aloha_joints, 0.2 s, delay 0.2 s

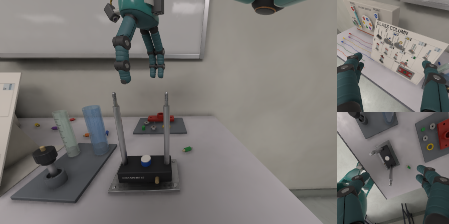R joints 91 68 -57 114 101 -100 129, 418 -197 1047, 1 0 -100, 47 -88 0, 105, tips 0 -61 146, 12 60 147, -12 60 147. L joints 52 77 -22 119 53 -64 134, 582 292 1103, 83 -14 -53, -17 -98 -1, 126, tips 0 75 145, 12 -74 147, -12 -74 147. Torso joints 469. Base. Head -41 21. Camera 178 -61 1058, 71 -61 -36, -65 -76 0
[0.907, 1.338, -0.376, 2.075, 0.927, -1.110, 2.334, 1.00, 0.000, 0.075, 0.145, 0.012, -0.074, 0.147, -0.012, -0.074, 0.147, 1.595, 1.192, -0.994, 1.981, 1.768, -1.745, 2.252, 0.83, 0.000, -0.061, 0.146, 0.012, 0.060, 0.147, -0.012, 0.060, 0.147, 0.469, 0.000, 0.000, 0.000, -0.710, 0.366]

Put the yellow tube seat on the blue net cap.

[0.908, 1.338, -0.376, 2.075, 0.926, -1.110, 2.334, 1.00, 0.000, 0.075, 0.145, 0.012, -0.074, 0.147, -0.012, -0.074, 0.147, 1.534, 1.237, -0.960, 1.810, 1.712, -1.778, 1.463, 0.62, 0.000, -0.051, 0.146, 0.012, 0.042, 0.144, -0.012, 0.041, 0.144, 0.469, 0.000, 0.000, 0.000, -0.708, 0.366]
